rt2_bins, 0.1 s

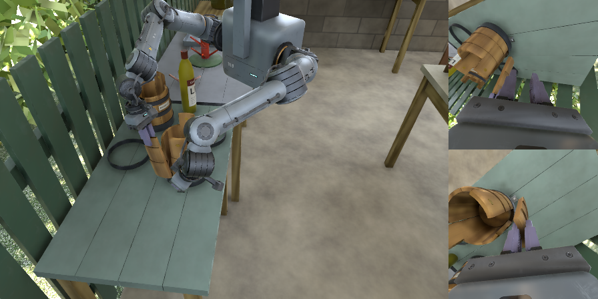R 590 24 269, -7 20 -98, 96 29 -1, 13. L 635 255 274, -9 -58 -81, 95 19 -24, 30. Base. Camera 988 820 970, -52 -54 -66, -72 70 -1

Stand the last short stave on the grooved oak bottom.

0 123 124 120 120 128 115 254 131 127 127 142 124 133 173 128 128 128
